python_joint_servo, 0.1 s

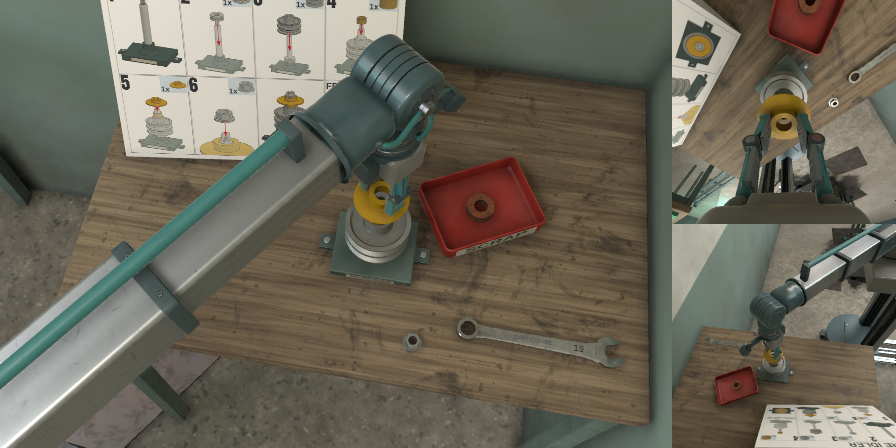R joints -53 95 172 172 0 -95 3, 537 635 189, 0 0 -100, 76 -65 0, 33. Torso joints 654. Base. Camera 548 203 1008, -7 42 -91, 99 17 0
arm.servo_j([-0.917, 1.662, 0.172, 0.172, 0.001, -1.662, 0.049])
arm.gripper.move(0.033)
torso.move(0.654)
base.move(0.000, 0.000, 0.000)

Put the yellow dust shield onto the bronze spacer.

arm.servo_j([-0.917, 1.639, 0.171, 0.171, 0.001, -1.640, 0.049])
arm.gripper.move(0.028)
